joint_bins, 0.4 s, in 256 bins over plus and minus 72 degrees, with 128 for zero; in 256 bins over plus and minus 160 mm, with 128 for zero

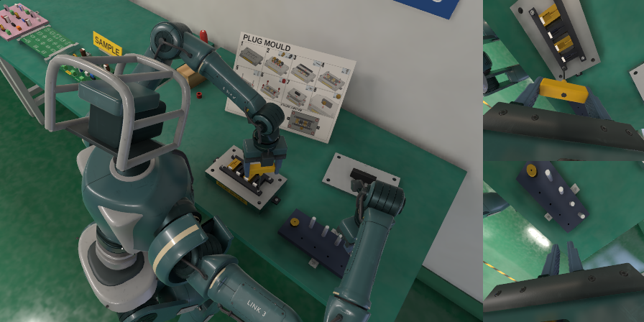R joints 130 76 -108 104 -75 109 -46, 381 -401 182, -1 0 -100, 97 -24 -1, 16. L joints 142 -7 -119 92 -31 67 134, 344 -88 158, -2 -1 -100, 90 -44 -1, 75. Torso joints 259. Base. Camera -48 -517 944, 37 49 -79, 82 -57 2

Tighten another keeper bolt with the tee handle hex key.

128 128 128 128 128 128 128 37 143 145 122 150 134 124 148 153 128 128 128 128
